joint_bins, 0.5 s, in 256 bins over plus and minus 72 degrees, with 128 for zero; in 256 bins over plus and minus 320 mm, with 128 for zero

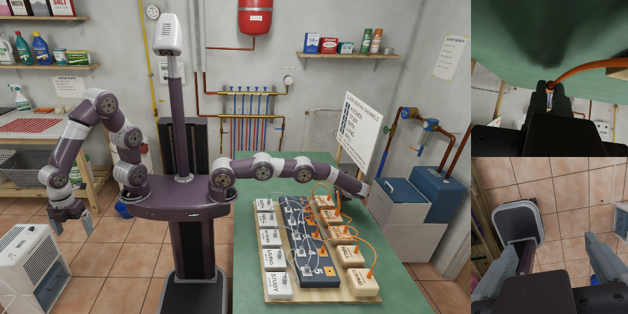R joints 31 -5 18 125 0 41 -31, 285 -323 152, 0 0 -100, 0 -100 0, 94. L joints 89 78 4 36 126 -77 116, -101 753 40, -79 -5 -62, 7 -100 -1, 12. Torso joints 726. Base. Camera 965 224 823, -88 1 -48, 1 100 1

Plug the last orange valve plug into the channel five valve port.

128 128 128 128 128 128 128 255 125 79 139 168 127 131 110 0 128 128 128 128
